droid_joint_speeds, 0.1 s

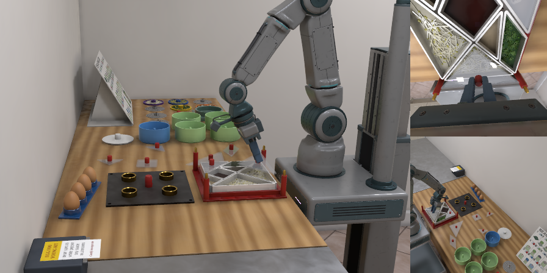R joints -5 5 1 140 3 56 5, 275 33 87, -38 0 -93, -1 -100 0, 15. Torso joints 457. Base. Camera 672 1470 609, -15 -94 -30, -99 15 2

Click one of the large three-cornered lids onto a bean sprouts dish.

[0.00, 0.12, 0.01, 0.03, 0.01, -0.13, -0.03, 1.00, 0.000, 0.000, 0.000, 0.00]
